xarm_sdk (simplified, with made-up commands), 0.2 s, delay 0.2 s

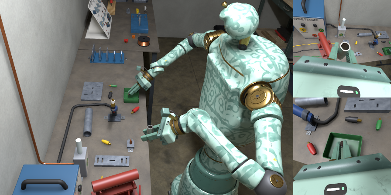R 443 -386 42, 74 19 -64, 25 -97 0, 8. L 473 228 312, 76 -32 -57, -39 -92 0, 24. Base. Camera 634 945 1067, -17 -77 -62, -98 17 5
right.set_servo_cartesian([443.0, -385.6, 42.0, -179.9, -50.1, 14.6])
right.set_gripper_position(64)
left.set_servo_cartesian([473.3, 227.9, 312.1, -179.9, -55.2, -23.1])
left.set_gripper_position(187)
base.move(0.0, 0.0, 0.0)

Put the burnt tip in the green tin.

right.set_servo_cartesian([442.1, -385.7, 27.1, -180.1, -50.0, 14.7])
right.set_gripper_position(3)
left.set_servo_cartesian([473.4, 228.4, 311.8, -180.0, -55.2, -23.1])
left.set_gripper_position(110)
